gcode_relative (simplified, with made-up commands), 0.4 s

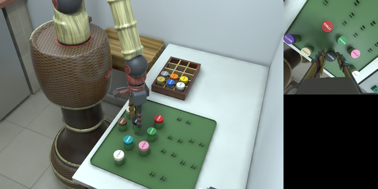R 459 -252 837, 1 0 -100, 66 -75 1, 39. Camera 763 -1011 1702, -26 70 -66, 94 35 0

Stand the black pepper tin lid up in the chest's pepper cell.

G91 G1 X15.7 Y61.8 Z43.9 A0.0 B0.0 C0.0 S35.7
